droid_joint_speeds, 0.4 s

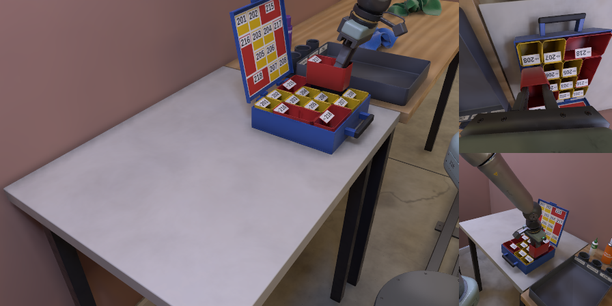R joints 50 8 2 131 22 27 -31, 346 -282 131, 30 -8 -95, 56 82 11, 28. Torso joints 468. Camera 572 690 540, 5 -82 -57, -100 -4 -3

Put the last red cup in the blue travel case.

[-0.02, 0.08, 0.01, 0.03, -0.01, -0.11, 0.01, 0.73, 0.000]
